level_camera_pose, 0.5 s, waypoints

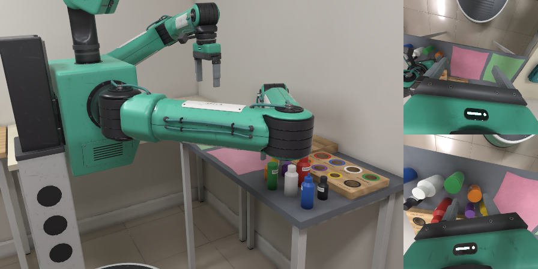R 208 467 1065, 0 100 -1, -74 1 68, 60. L 9 228 1189, 0 100 0, -46 0 89, 110. Base. Camera 546, -1 33 94, 100 5 0
R552617516500600499426501568060 L502557547500600500454500589110 B500500500

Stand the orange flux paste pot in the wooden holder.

R551628519501600500426501568060
